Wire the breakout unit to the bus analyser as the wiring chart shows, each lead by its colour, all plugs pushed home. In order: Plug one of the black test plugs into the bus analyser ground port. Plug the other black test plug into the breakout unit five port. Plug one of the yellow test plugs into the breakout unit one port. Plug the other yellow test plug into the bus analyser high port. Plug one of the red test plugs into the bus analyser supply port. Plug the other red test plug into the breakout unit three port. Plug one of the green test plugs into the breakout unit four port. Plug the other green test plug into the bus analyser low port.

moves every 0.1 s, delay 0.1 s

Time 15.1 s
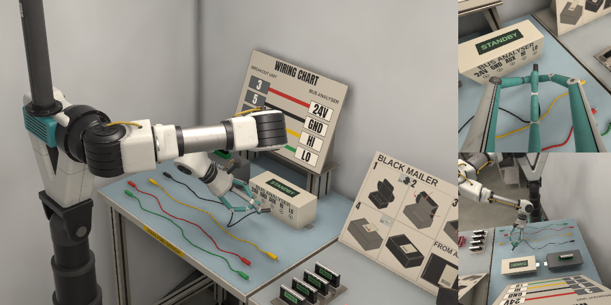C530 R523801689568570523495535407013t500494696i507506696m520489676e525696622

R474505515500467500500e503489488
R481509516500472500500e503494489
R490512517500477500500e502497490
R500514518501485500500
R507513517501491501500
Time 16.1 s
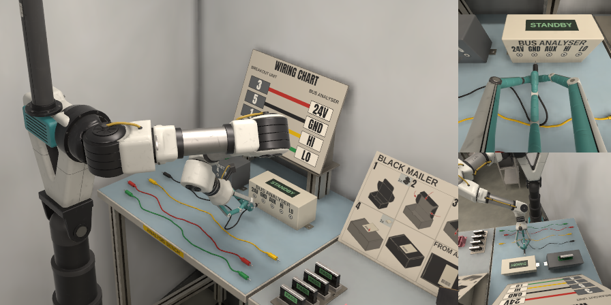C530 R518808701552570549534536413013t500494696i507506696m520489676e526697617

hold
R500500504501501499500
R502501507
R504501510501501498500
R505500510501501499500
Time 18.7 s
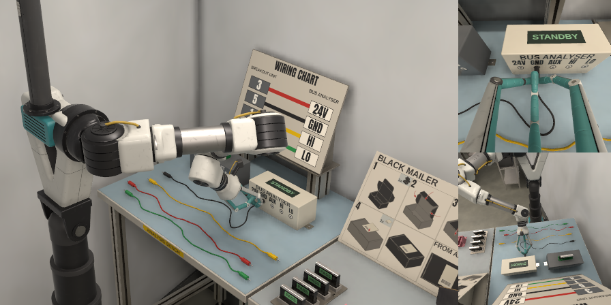C530 R524808709553569549533536413012t500499694i505511696m520489676e525697620

R496500495
hold
Rt500503499i494493497
R496500499i494498498
Rt500503499i495500498
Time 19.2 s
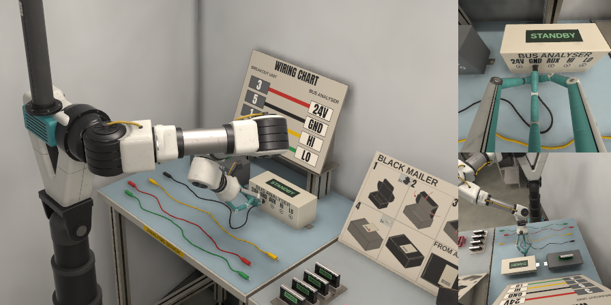C530 R523808708554568549533537413009t500497696i506504695m520489676e526698619

Rt500502500i495500499
Rt500496499i504502499
Rt500497499i504501499
Rt500497499i504501499
Rt500495501i505502500
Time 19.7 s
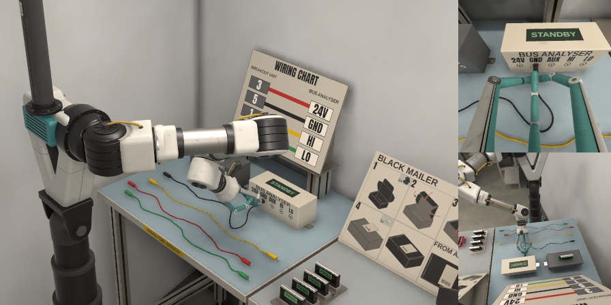C530 R523808707554568549533537413014t500494694i509506694m520489676e526698620

Rt500494503i505502502
Ri501500502
Rt500497502i497498501
Rt500496502i497499501
Ri499500502
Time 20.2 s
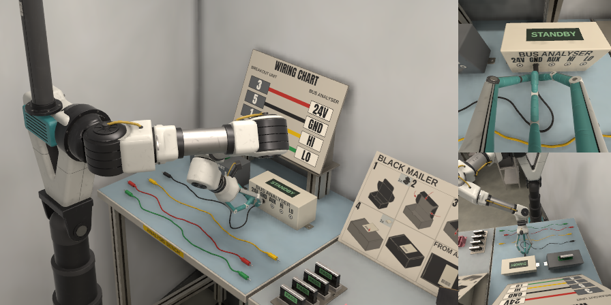C530 R523808707554568549533537413020t500486698i510506696m520489676e526698620

Ri501500502
Ri502501502
Ri503501502
hold
Ri502501502
R499498500i501500501
R497492499
R494485498500499499500i499500499
R488477500500495499500
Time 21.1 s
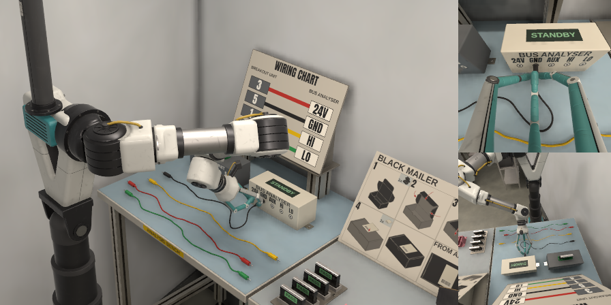C530 R522806707554568550533537413023t500485699i514508700m520489676e526697619

R481474503500489500500
R473477511500481500500e503487484
R467484517500475500500e504497478
R463491524500470500500e505507476
R462495527500467501500e504510476
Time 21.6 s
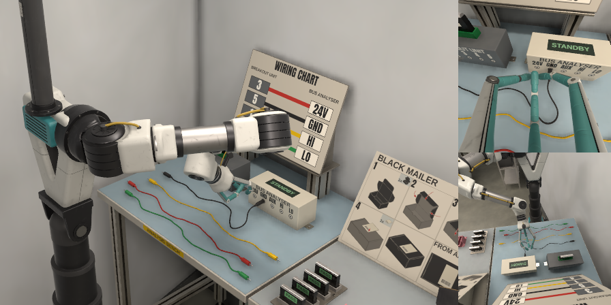C530 R510798713538568562556536426023t500485699i513508699m520489676e527694613

R462498529500465501500e502507484
R462499530499465501500e502503493
R462500532500465500500e500499506
R462501533500465500500
R463503535500464501500e491475542
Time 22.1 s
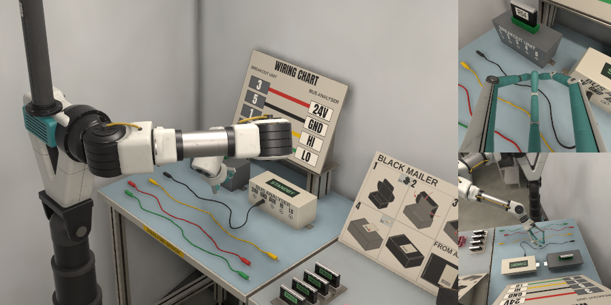C530 R491799726503569572586535463023t500485699i513508699m520489676e527695613

R465503538500465501500e480457566
R467505539501465501500
R468506540501466500500
R469506539500466500500e446468591
R467508538499467500500e449489576
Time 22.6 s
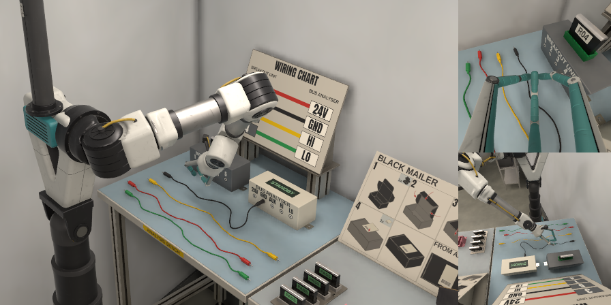C530 R475801742466569564593536511023t500485699i513508699m520489676e512677647

R467513534499472500500e459509558
R469517530499479500500e468522545
R476518522500487500500e479525530
R483515516500493500500e487521518
R490509508e494514509
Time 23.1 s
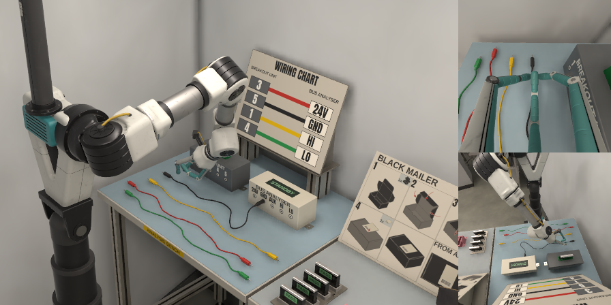C530 R462809754448569550585536538023t500485699i513508699m520489676e498683666

hold
R498500500
hold
hold
hold
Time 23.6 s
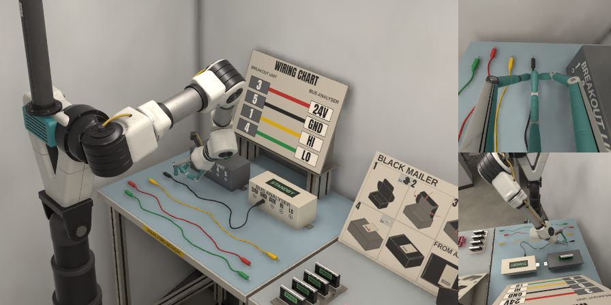C530 R461810754448569550585536538023t500485699i513508699m520489676e497684667

R495502503
R491506507500499499500
R484511512500498499500
R480515515
R481516514500498500500
R485515511
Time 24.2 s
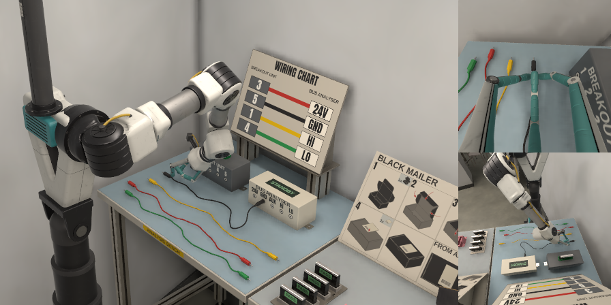C530 R456814758447570549584536540023t500485699i513508699m520489676e492690672

R491511507
R494508503
R497504501
hold
Ri500500501
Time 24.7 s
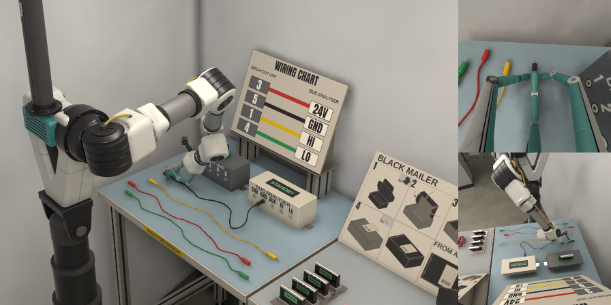C530 R453818761447569548584536541023t500485699i514507699m520489676e491693674

Rt500499501i499501501
hold
Rt500499501i498502501
R498500500t500499501i497502501
R497499500i497503501
Rt500501500i497504500
Rt500501499
R498500500i498503498
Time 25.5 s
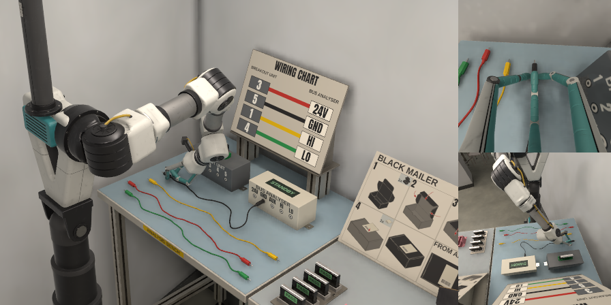C530 R453817761447569549584536541023t500484700i512508700m520489676e491693674

Ri500502498
Ri501501499
Ri501500500
Ri501499502
Ri500496501
R499500500i498495501
